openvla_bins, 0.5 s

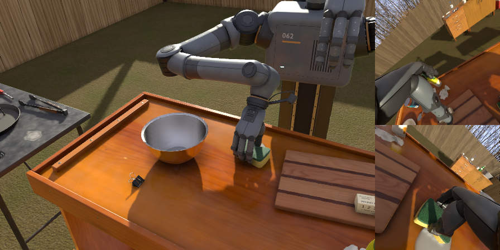R 192 83 1012, 8 83 55, -59 49 -65, 41, tips 17 16 124, 26 75 125, 6 73 125, -15 69 121. L 289 -155 687, 7 83 56, 41 -54 74, 96, tips 17 13 122, 29 -106 123, 6 -107 125, -18 -107 121. Camera 670, -7 -83 -56

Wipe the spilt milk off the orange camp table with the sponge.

149 105 160 128 127 129 71 128 128 128 128 128 128 128 128 128 128 129 129 128 128 128 128 128 128 255 128 128 128 128 128 128 128 128 128 128 128 128
